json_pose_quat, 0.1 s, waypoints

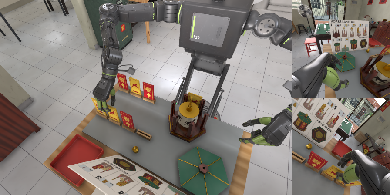R 589 -258 142, 6 1 -100, 100 0 6, 20, tips 15 30 125, 23 64 126, 7 65 126, -10 40 66, -21 39 60. L 469 276 163, 0 -65 -76, -100 0 1, 34, tips 15 -13 124, 15 -80 125, 6 -44 74, -10 -40 66, -21 -39 60. Base. Camera 876 152 732, -53 -37 -76, -50 86 -8
{"right": {"position": [0.589, -0.258, 0.142], "rotation": [0.017, 0.707, 0.707, 0.027], "gripper": 0.020, "thumb": [0.015, 0.030, 0.125], "index": [0.023, 0.064, 0.126], "middle": [0.007, 0.065, 0.126], "ring": [-0.010, 0.040, 0.066], "little": [-0.021, 0.039, 0.060]}, "left": {"position": [0.469, 0.276, 0.163], "rotation": [0.246, 0.665, -0.662, 0.242], "gripper": 0.034, "thumb": [0.015, -0.013, 0.124], "index": [0.015, -0.080, 0.125], "middle": [0.006, -0.044, 0.074], "ring": [-0.010, -0.040, 0.066], "little": [-0.021, -0.039, 0.060]}, "base": [0.000, 0.000, 0.000]}

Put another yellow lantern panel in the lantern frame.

{"right": {"position": [0.590, -0.259, 0.130], "rotation": [0.018, 0.707, 0.707, 0.028], "gripper": 0.010, "thumb": [0.015, 0.035, 0.125], "index": [0.023, 0.058, 0.126], "middle": [0.007, 0.059, 0.126], "ring": [-0.010, 0.041, 0.066]}, "left": {"position": [0.469, 0.277, 0.163], "rotation": [0.245, 0.667, -0.661, 0.242], "index": [0.016, -0.080, 0.125], "middle": [0.006, -0.044, 0.075]}}
